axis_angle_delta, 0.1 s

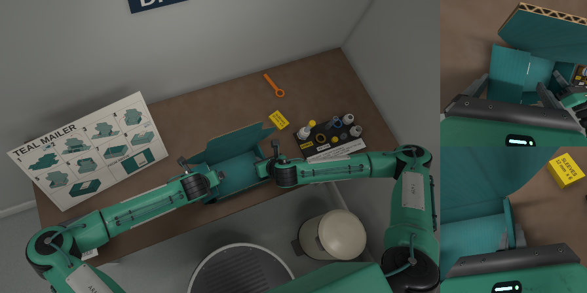R 529 -198 27, 55 1 -83, 2 -100 0, 9. L 502 24 88, 20 -36 -91, 2 -93 38, 106. Base. Camera 270 161 1163, 30 -19 -94, -36 -93 8

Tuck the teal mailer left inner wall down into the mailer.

right position: 0.1 0.1 -0.6; rotation: 0.25 -0.97 0.02 2.1; gripper: 0.4
left position: 0.5 -1.8 1.2; rotation: -0.60 -0.73 0.33 9.1; gripper: 9.8
base: 0.0 0.0 0.0
